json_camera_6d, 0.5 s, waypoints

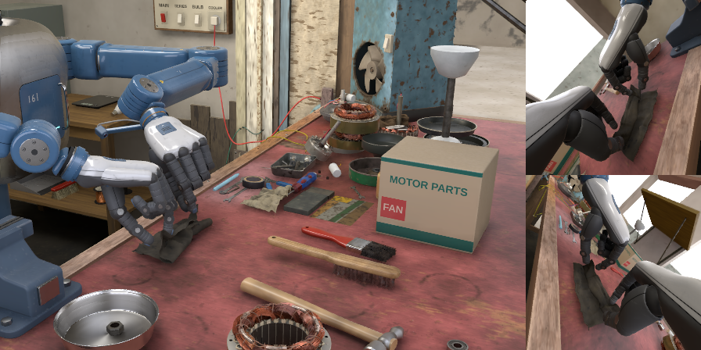R -206 109 1208, 37 89 27, 86 -44 27, 7, tips 22 46 177, 22 88 178, 9 62 105, -14 57 94, -31 56 84. L -160 61 1331, 33 93 16, -44 0 90, 8, tips 21 -45 177, 22 -87 178, 9 -62 105, -14 -57 94, -30 -56 85. Camera 1452, 0 -94 -34
{"right": {"position": [-0.206, 0.109, 1.208], "rotation": [-0.357, -0.132, 0.925, 0.858, -0.438, 0.269], "gripper": 0.007, "thumb": [0.022, 0.046, 0.177], "index": [0.022, 0.088, 0.178], "middle": [0.009, 0.062, 0.105], "ring": [-0.014, 0.057, 0.094], "little": [-0.031, 0.056, 0.084]}, "left": {"position": [-0.160, 0.061, 1.331], "rotation": [-0.837, 0.364, -0.409, -0.438, 0.004, 0.899], "gripper": 0.008, "thumb": [0.021, -0.045, 0.177], "index": [0.022, -0.087, 0.178], "middle": [0.009, -0.062, 0.105], "ring": [-0.014, -0.057, 0.094], "little": [-0.030, -0.056, 0.085]}}

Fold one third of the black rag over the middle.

{"right": {"position": [-0.201, 0.091, 1.192], "rotation": [0.028, -0.469, 0.883, 1.000, 0.015, -0.024], "gripper": 0.007, "thumb": [0.022, 0.046, 0.176], "index": [0.022, 0.087, 0.178], "middle": [0.009, 0.062, 0.105], "ring": [-0.014, 0.057, 0.093], "little": [-0.030, 0.056, 0.083]}, "left": {"position": [-0.151, 0.038, 1.327], "rotation": [-0.608, 0.138, -0.782, -0.789, -0.216, 0.576], "gripper": 0.008, "thumb": [0.022, -0.045, 0.176], "index": [0.021, -0.087, 0.178], "middle": [0.009, -0.062, 0.105], "ring": [-0.014, -0.057, 0.094], "little": [-0.030, -0.056, 0.085]}}
